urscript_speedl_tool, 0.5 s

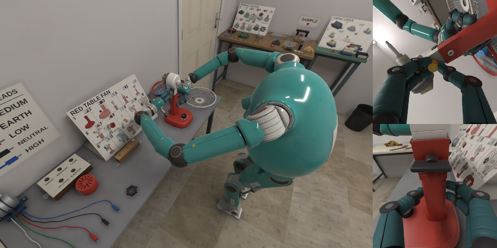R -58 685 854, -49 26 -83, -86 1 51, 33, tips 0 -25 145, 12 24 146, -12 25 146. L -85 586 811, 50 0 87, -52 80 30, 8, tips 0 12 144, 12 -14 146, -12 -11 145. Base. Camera 796, 2 71 70, 100 -2 0

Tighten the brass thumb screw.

speedl(in_tool([0.000, 0.000, 0.000, 0.00, 0.00, 0.00]), a=5) # right
rq_move(218) # right
set_thumb([0.000, 0.000, 0.000]) # right
set_index([0.000, 0.000, 0.000]) # right
set_middle([0.000, 0.000, 0.000]) # right
speedl(in_tool([-0.003, -0.002, 0.000, -0.01, -0.01, 2.14]), a=5) # left
rq_move(255) # left
set_thumb([0.000, 0.000, 0.000]) # left
set_index([0.000, 0.000, 0.000]) # left
set_middle([0.000, 0.000, 0.000]) # left
set_base([0.000, 0.000, 0.000])
